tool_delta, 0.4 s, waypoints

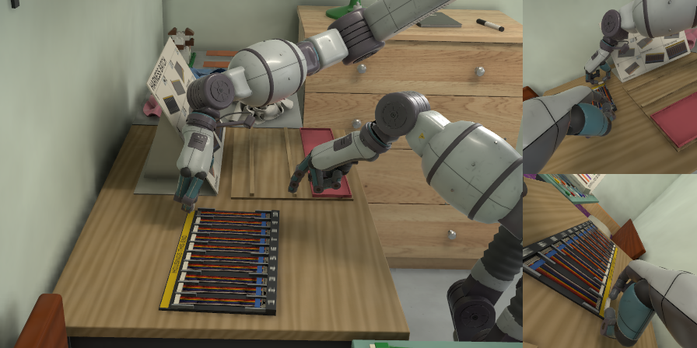R -140 673 1263, -21 98 -5, -12 -8 -99, 9, tips 25 36 134, 26 76 136, 9 55 85. L 159 620 1232, 2 97 25, 100 -1 -4, 0, tips 44 -96 117, 40 -136 150, 7 -50 81. Base. Camera 697, 1 42 91, 100 -3 0

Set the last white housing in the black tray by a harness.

R502498513500500500491t500504499i501496498m500500500 L500500500t500500500i500501500m500500500 B500500500
